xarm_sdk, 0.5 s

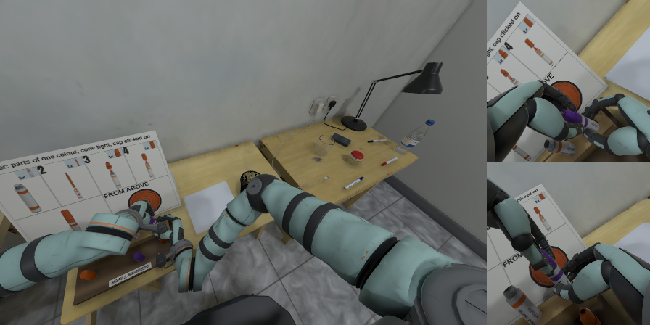R 468 141 68, 51 83 -24, 85 -52 0, 14, tips 14 24 104, 19 50 106, 3 51 105. L 468 146 108, 3 -3 -100, -99 -10 -2, 22, tips 12 -23 105, 18 -57 105, 4 -57 105. Base. Camera 198 -27 613, 62 -26 -74, -31 -95 8
right.set_servo_cartesian([467.9, 140.6, 67.9, 179.4, -76.1, 59.1])
right.set_gripper_position(148)
right.move_thumb(14.1, 24.3, 104.1)
right.move_index(18.9, 50.3, 105.6)
right.move_middle(3.2, 51.4, 105.3)
left.set_servo_cartesian([467.6, 146.4, 108.5, -178.8, -2.1, -84.1])
left.set_gripper_position(227)
left.move_thumb(12.5, -22.8, 105.0)
left.move_index(18.1, -57.1, 105.3)
left.move_middle(3.6, -56.8, 105.1)
base.move(0.0, 0.0, 0.0)

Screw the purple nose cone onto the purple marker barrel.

right.set_servo_cartesian([467.6, 141.1, 68.1, 179.5, -76.1, 59.1])
right.set_gripper_position(4)
right.move_thumb(17.1, 43.0, 97.5)
right.move_index(17.3, 37.0, 100.1)
right.move_middle(3.4, 45.2, 102.3)
left.set_servo_cartesian([467.6, 145.9, 109.9, -178.3, -1.9, -71.5])
left.set_gripper_position(3)
left.move_thumb(13.4, -31.4, 103.3)
left.move_index(17.2, -51.4, 104.7)
left.move_middle(3.6, -52.3, 104.5)
